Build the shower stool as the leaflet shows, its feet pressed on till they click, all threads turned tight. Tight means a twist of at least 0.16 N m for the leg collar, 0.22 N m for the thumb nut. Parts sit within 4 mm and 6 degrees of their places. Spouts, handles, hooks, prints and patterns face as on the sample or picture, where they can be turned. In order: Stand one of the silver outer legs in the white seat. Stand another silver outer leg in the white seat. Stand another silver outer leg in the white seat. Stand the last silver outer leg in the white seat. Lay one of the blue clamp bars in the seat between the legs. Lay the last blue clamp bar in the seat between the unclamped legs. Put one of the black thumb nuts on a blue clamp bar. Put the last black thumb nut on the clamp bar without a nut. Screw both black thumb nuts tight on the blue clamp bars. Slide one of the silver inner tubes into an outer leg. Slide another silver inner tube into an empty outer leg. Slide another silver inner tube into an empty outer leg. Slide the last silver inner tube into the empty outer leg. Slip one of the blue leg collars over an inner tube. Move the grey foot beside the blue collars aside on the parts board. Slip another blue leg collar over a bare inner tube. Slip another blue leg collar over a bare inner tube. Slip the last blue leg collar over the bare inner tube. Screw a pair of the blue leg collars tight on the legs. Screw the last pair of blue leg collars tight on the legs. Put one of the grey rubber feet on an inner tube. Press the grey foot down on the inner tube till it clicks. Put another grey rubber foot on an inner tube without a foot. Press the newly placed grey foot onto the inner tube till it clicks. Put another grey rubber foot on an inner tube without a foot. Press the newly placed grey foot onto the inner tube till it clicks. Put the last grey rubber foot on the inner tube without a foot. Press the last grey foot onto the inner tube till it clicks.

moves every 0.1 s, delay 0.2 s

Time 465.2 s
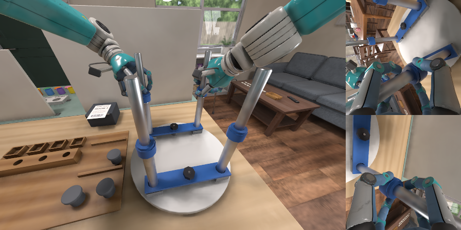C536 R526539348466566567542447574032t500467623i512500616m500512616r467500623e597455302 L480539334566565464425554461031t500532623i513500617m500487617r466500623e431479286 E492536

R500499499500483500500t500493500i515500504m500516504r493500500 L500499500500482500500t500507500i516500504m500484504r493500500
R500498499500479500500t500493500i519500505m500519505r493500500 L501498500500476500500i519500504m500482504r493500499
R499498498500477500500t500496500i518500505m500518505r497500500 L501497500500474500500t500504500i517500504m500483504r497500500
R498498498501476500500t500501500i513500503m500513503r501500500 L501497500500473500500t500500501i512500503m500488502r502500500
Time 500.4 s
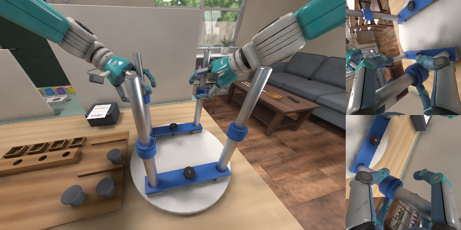C536 R524540347440566546506447584063t500459623i536500623m500536623r461500623e607458298 L480541334575566501454553429061t500539623i536500622m500464622r456500623e412461283 E492536

R499498498500475500500i502500500 L500498500500472500500i502500500r504500500
R499498497500475500500 L500499500501472499500
R500498497500476500500e494507504 L500499501501473499500
R500498498500476500500 L499498501500473500500
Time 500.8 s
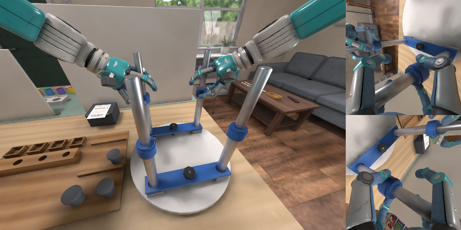C536 R524540347429566525479446582064t500461623i538500623m500538623r461500623e606457299 L480540335570566527482553417063t500539623i538500623m500462623r460500623e406457281 E492536

R500499497500476500500 L500498501500472500500
R500498498500476500500 L499498501500472500500
R500499498500476500500 L498499501500472500500
R500498498500476500500 L499498500500472500500
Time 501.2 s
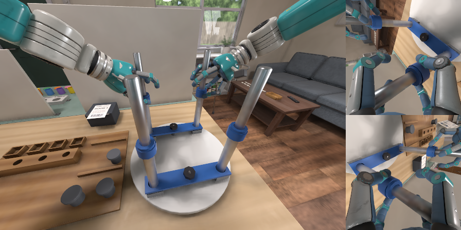C536 R524540345425566498451446569064t500461623i539500623m500539623r461500623e602461301 L479540336554566553516553417064t500539623i539500623m500462623r461500623e400462278 E492536

R500498497500476500500 L499499500500472500500e513517506
R500498497500476500500 L499499500500472500500
R500499498499476500500 L499499500500472500500
R500499499500475500500 L499499500500473500500e526513509
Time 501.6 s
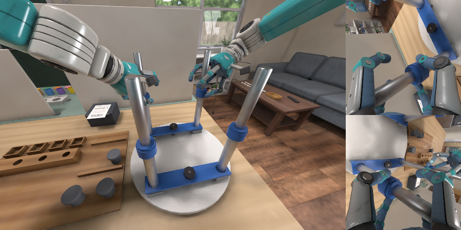C536 R524540344430566472430446548064t500461623i539500623m500539623r461500623e593466304 L478541336528566570548553430064t500539623i539500623m500462623r461500623e401470279 E492536

R500499498500478500500 L498499500500476500500
R501498498500488500500 L499498500500486500500
hold
hold
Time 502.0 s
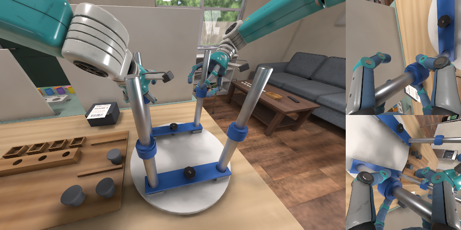C536 R524540343443566450419447523064t500461623i539500623m500539623r461500623e578475307 L477540337502566575570553452064t500539623i539500623m500462623r461500623e411475283 E492536

hold
Rt500506500i494500500m500494500r506500500 L500499499t500495500i494500500m500506500r506500500
R500498500500501500500t500507500 L500499498500501500500t500493500m500505500
R500498499500502500500t500505499i492500499m500492499r508500499 L500499498500502500500t500495499i493500499m500508498r507500499
R500498499500504500500t500508497i486500496m500487496r514500496 L500498499501504500500t500493498i488500497m500513496r513500497
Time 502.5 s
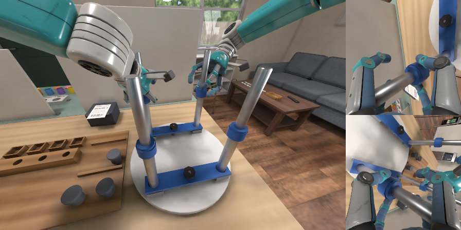C536 R525540343444566450418447522062t500462623i538500623m500538623r462500623e577476307 L477540337501566575570553453062t500538623i538500623m500463623r462500623e412476283 E492536

R499498499500511500500t500513496i480500493m500481493r522500493 L501498499501512500500t500488496i481500494m500519493r521500493
R499498499500519500500t500513496m500484494r521500493 L501497499501522500500e481489494
R500497499500524500500t500516495i487500495m500487495r523500492 L501496498501527501500t500485495i486500495m500513495r524500492
R500497499500525500500i494500498m500493498 L502496498501528501500t500485496i493500498m500507499
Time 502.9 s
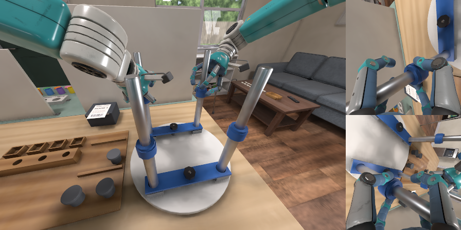C536 R524540344440566455420447529043t500467622i523500620m500524620r467500623e581474306 L477541336507566575566553447043t500533622i525500620m500476620r466500623e409475282 E492536

R500497499500524500500i497500500m500497500 L502496499500528500500
R499497499500524501500i500500501 L502496499500528500500m500501501e488483495
R500497499500524501500 L502496498501528500500
R500497499500524500500 L502497498501528500500
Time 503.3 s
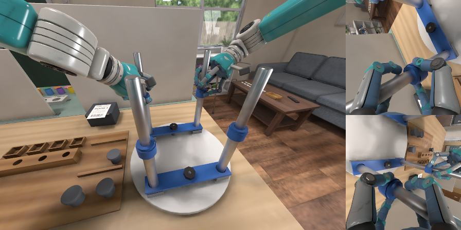C536 R524541345428566479435447555030t500468622i512500616m500512616r467500623e595466303 L478541336536566566540553425030t500531622i512500616m500488616r466500623e400470279 E492536

R499497499500524500500 L502497497500528500500
R499497499500524500500 L502497497500528500500
R500497499500524500500 L502497497500528500500
R499498500500524500500 L502497496500528500500
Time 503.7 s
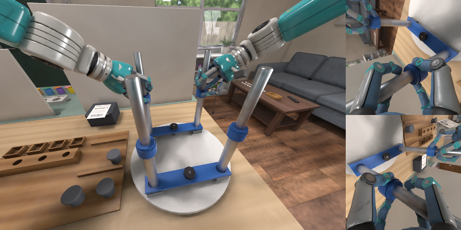C536 R524540346425566505459447574030t500468622i512500617m500512617r467500623e604461300 L479541335559566547507554416029t500531623i512500616m500488617r466500623e400462278 E492536

R499498500500524500500 L502497496500528500500e521498508
R500497500501525500500 L502498496499528500500e520507508
R500498500501524500500 L501498496499528500500e520511507
R500498500500524500500 L501498495500528501500
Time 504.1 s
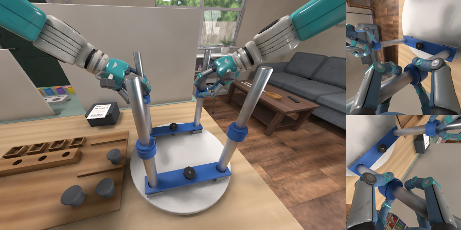C536 R524540347433566535492447584030t500468622i512500617m500512617r467500623e607458298 L479541335574566516469554422029t500531623i512500616m500488617r466500623e410458282 E492536

R501498499500524500500 L501498496500527501500
R501498499500524499500 L501499496499527500500
R501498500500524499500 L500499496499526500500
R501498500500522500500 L500499496499525500500
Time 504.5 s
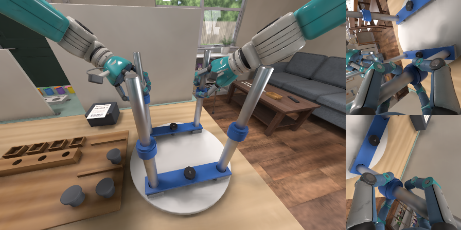C536 R525540347447566554518447583030t500468622i512500617m500512617r467500623e606458299 L479541333574566489443554438029t500531623i512500616m500488617r466500623e417462285 E492536

R502498499501515500500e489504505 L500499496499517500500
Li501500500r524499492
Lr524499492
Lr524498492
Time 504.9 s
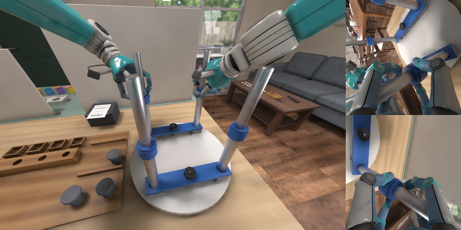C536 R525540348465566567542447574030t500468622i512500617m500512617r468500623e601461301 L479541333566566464425554460029t500530623i512500616m500488617r466500623e430476286 E492536

Rt500513496r519499494 Lt500489496r521499493
Rt500506499r508500498 Lt500495499r509499498
R501498500500499500500t500499500r499500500 Lt500501500r499500500
R501498500500498500500t500498500i502500500m500502500r498500500 L500498498500498500500t500502500i502500500m500498500r498500500
R501499500500497499500t500498500i504500501m500504501r498500500 L500499498500497501500t500503500i503500501m500496501r498500500
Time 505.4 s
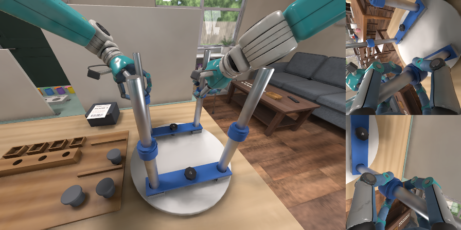C536 R525540348466565567542447573031t500467623i512500617m500512617r467500623e600461301 L479541332566566463425554461030t500531623i513500616m500488617r465500623e431476286 E492536

R500499499500491499500t500497500i505500501m500505501r497500500 L500499499500489501500t500503500i504500501m500495501r497500500
R500499498500482500500t500493500i518500504m500517504r493500500 L501499500500479500500t500507500i516500504m500482504r493500500
R500498498501477500500t500492500i519500505m500519505r495500500 L502498500500474499500i519500505m500480504r493500500
R500498498501475500500t500495500i518500504m500518504r498500500 L502498500500473500500t500503500i518500505m500482504r497500500
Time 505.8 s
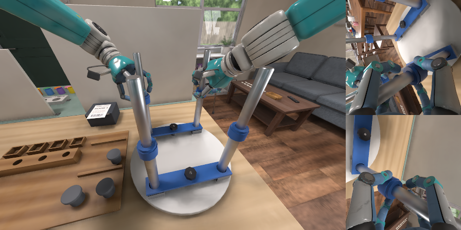C536 R525540348460566564535447577039t500463623i516500618m500516617r464500623e602460301 L479541332569566471430553453037t500535623i516500617m500484618r462500623e427472286 E492536

R499498498500475500500t500501500i511500502m500512502r501500500 L501497500500472500500i512500503m500489502r502500500
R499498498500476500500t500504500i507500501m500507501 L501498500500472500500i507500501m500493501r504500500
R499498498500476500500m500504501 L500498500500473499500m500496501r504500500
R500498498500475500500 L500498501500473499500
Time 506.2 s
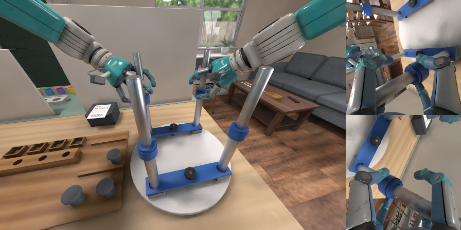C536 R524540347440566545505446584063t500459623i535500622m500535622r461500623e607458298 L480541334575566502455553428061t500539623i535500623m500464622r458500623e413461284 E492536

R500499498500475500500 L500498501500472500500i501500500
R499499498500476500500e494507504 L501499501500472500500
R500499497499476500500 L500499501500473500500
R500498498499476500500 L499499501500473500500
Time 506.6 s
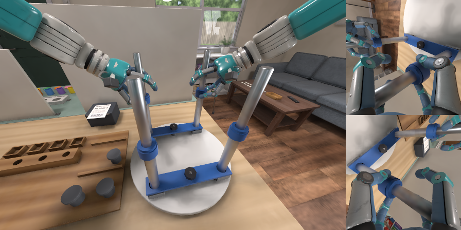C536 R524540347428566521474446580063t500461623i538500623m500538623r461500623e606458299 L480540335569566531487553416064t500539623i538500623m500461623r461500623e405457280 E492536

R499497498500476500500 L499498501501472500500
R500498497500476500500 L498498501501472500500e495521499
R500499497500476500500 L498498501500472500500
R500498498500476500500 L500498501500472500500
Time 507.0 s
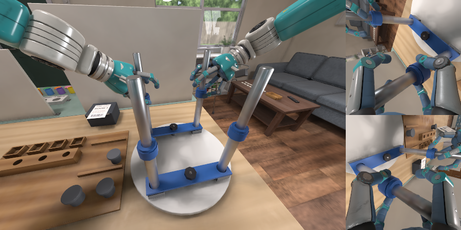C536 R524540345425566494448447567063t500461623i538500623m500538623r461500623e601462301 L479541336551566556522553418064t500539623i538500623m500461623r461500623e399464278 E492536

R500498498500476500500 L499499500500472500500
R500499498500475500500 L498499500500472500500e519512508
R500499498500475500500 L499499500500473500500
R501498499500477500500 L500499500500473500500
